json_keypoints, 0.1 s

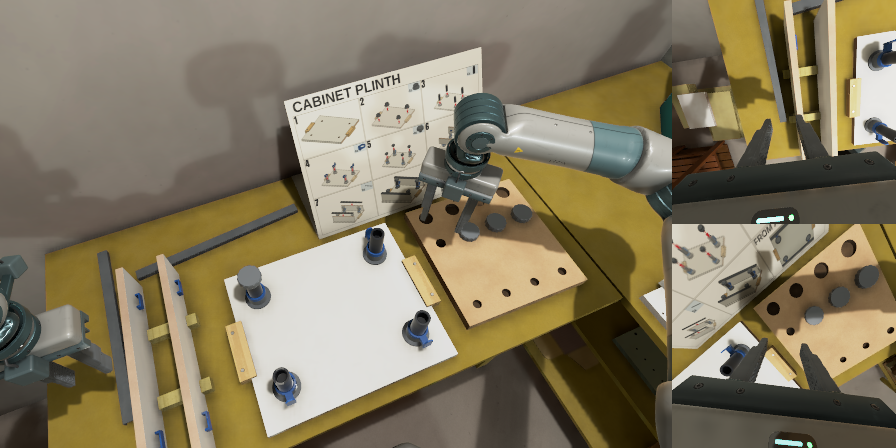R 590 -248 124, 0 0 -100, -73 -68 0, 60. L 532 423 168, 0 0 -100, 0 -100 0, 44. Base. Camera 245 114 817, 50 -19 -84, -37 -93 -1
{"right": {"points": [589.1, -248.2, 244.4, 618.9, -220.5, 124.5, 560.2, -275.4, 124.2]}, "left": {"points": [531.3, 422.7, 288.4, 531.7, 390.4, 168.4, 531.7, 454.7, 168.3]}, "base": [0.0, 0.0, 0.000]}

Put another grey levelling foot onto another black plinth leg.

{"right": {"points": [585.2, -303.8, 230.6, 608.2, -270.4, 110.7, 562.8, -336.7, 110.5]}, "left": {"points": [531.3, 422.3, 288.6, 531.6, 390.2, 168.6, 531.6, 454.4, 168.6]}, "base": [0.1, 0.0, 0.000]}
